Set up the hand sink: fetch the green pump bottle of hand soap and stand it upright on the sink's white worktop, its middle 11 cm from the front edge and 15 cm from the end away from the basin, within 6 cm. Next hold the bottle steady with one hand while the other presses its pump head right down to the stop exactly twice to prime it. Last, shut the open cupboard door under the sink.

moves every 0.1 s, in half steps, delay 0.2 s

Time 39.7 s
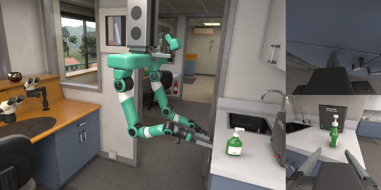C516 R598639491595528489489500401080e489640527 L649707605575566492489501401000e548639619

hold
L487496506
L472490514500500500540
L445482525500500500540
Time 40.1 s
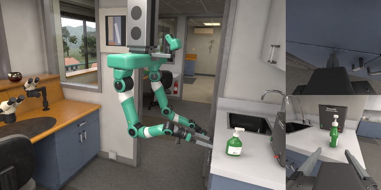C516 R598639491595528489489500401080e489640527 L649707605575566492489500401000e548639619

L421472535500500500540
L404466539500500500540
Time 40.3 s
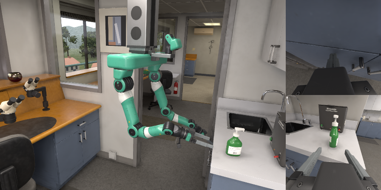C516 R598639491595528489489500401080e489640527 L647706606575566492489500401000e544641620

L398464542500502500540
L413470537500502500540
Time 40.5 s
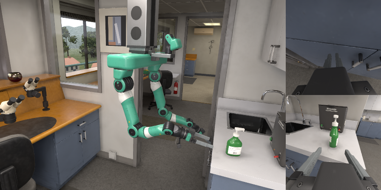C516 R598639491595528489489500401080e489640527 L639704609574566492489500401034e536643622

L432476528500500500531
L458486518
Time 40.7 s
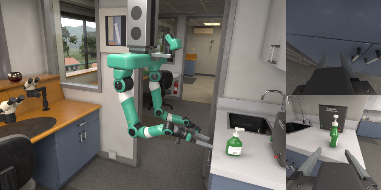C516 R598639491595528489489500401080e489640527 L633702611574566492489500401056e527644623

L477492510
hold
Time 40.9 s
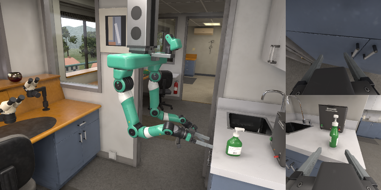C516 R598639491595528489489500401080e489640527 L628700613574566492489500401080e522644624

hold
hold
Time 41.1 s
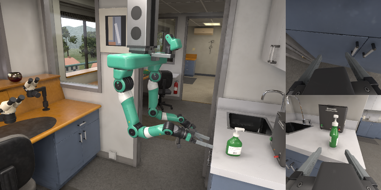C516 R598639491595528489489500401080e489640527 L626699614574566492489500401080e521644624

hold
hold
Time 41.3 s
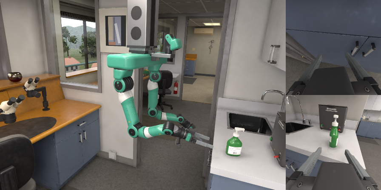C516 R598639491595528489489500401080e489640527 L626699614574566492489500401080e521644624

hold
hold
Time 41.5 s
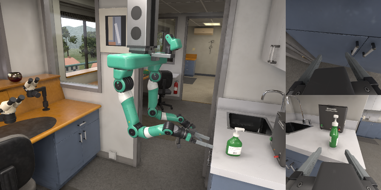C516 R598639491595528489489500401080e489640527 L626699614574566492489500401080e521644624

hold
hold
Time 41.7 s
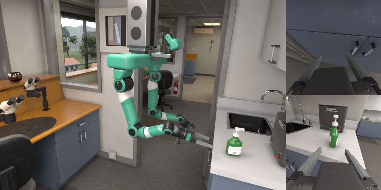C516 R598639491595528489489500401080e489640527 L626699614574566492489500401080e521644624

hold
hold
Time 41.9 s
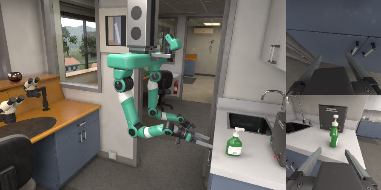C516 R598639491595528489489500401080e489640527 L626699614574566492489500401080e521644624

hold
hold
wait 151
done
